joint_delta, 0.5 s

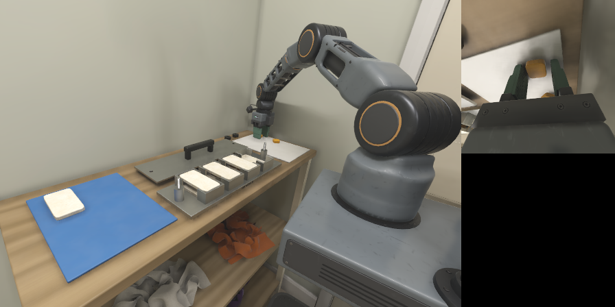R joints 41 57 67 0 55 -29, 501 -378 878, 1 0 -100, -21 -98 0, 41. Torso joints 523. Base. Camera 110 482 1164, 49 -78 -38, -83 -56 7

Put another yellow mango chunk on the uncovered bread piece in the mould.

R500501500500499497485 B500500500
